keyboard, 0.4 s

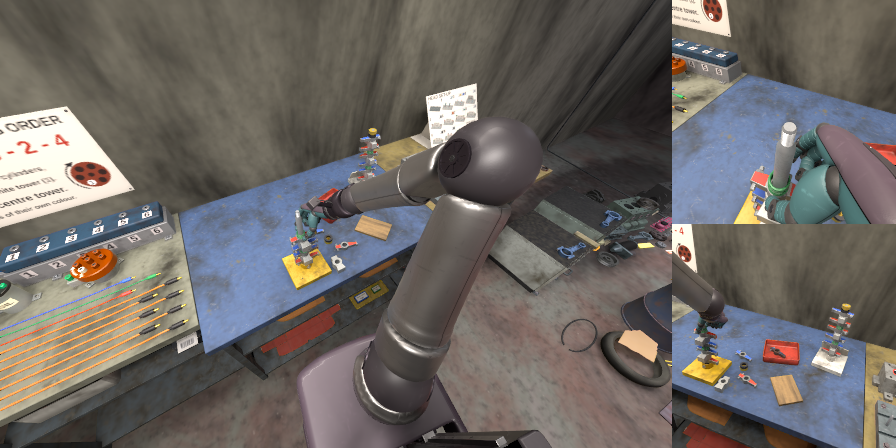R -108 578 480, -42 87 -27, -54 0 84, 21, tips 15 22 124, 16 71 125, 6 44 72, -10 41 63, -22 39 56. Base. Head -19 48. Camera 1638, 0 75 66, 100 0 0

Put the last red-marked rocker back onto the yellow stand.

> d1 r4 w1 ring 0 -1 2 little 1 0 3
